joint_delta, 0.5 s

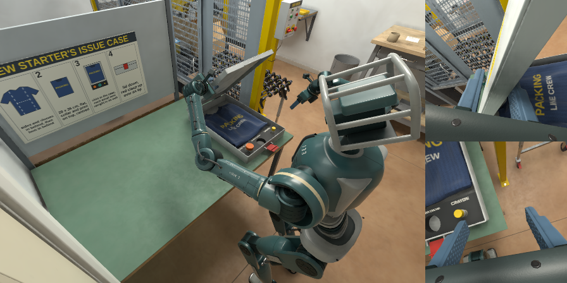R joints 99 95 -81 131 -96 85 42, 373 -393 210, 42 -5 -90, -12 -99 0, 78. L joints 81 12 -45 55 99 -61 -82, 661 -32 348, 31 -89 -33, -78 -5 -62, 33. Torso joints 346. Base. Camera -33 642 907, 51 -50 -70, -68 -73 2

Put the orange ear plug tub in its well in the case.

R568535497455512589522507 L470527495570489527513499 B500500500
